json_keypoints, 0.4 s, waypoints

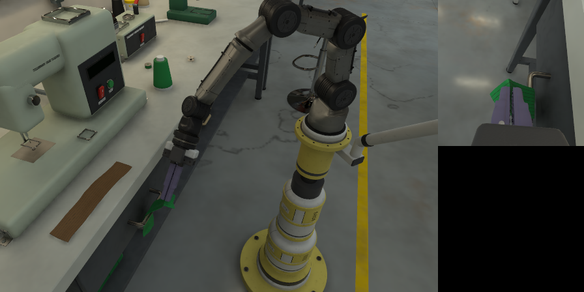R 532 28 126, 52 36 -77, 70 -70 15, 2. Camera 658 571 771, -34 -67 -65, -90 43 2
{"arm": {"points": [469.4, -15.2, 219.0, 524.1, 35.8, 124.4, 539.6, 20.3, 127.7]}}

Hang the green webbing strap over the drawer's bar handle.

{"arm": {"points": [465.6, -9.9, 138.1, 521.3, 38.9, 43.0, 536.9, 23.3, 46.8]}}
